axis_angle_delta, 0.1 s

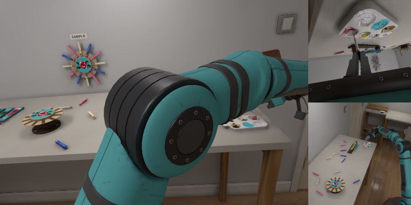R 854 -342 65, 29 79 -54, -94 35 0, 6. Camera 130 -291 386, 84 36 -40, 36 -93 -9

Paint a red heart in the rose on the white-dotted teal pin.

position: 0.3 0.6 -1.2; rotation: 0.77 -0.64 0.02 0.5; gripper: 0.0
